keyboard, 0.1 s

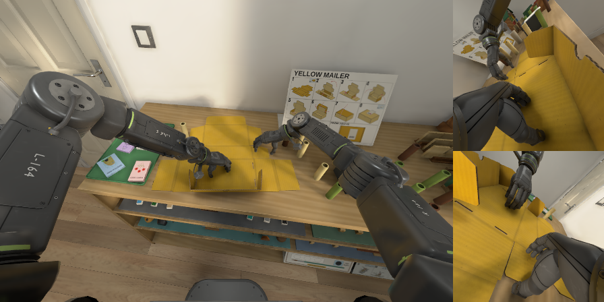R 164 567 497, -12 99 2, -97 -12 21, 57, tips 12 4 104, 18 73 106, 3 73 105, -10 74 102, -23 75 92. L -29 568 384, 0 100 1, -91 1 -41, 55, tips 13 -6 105, 17 -73 105, 3 -73 105, -10 -74 102, -23 -74 92. Base. Head 0 49. Camera 583, 0 75 66, 100 0 0

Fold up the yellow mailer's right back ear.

R> a3 x2 L> x15
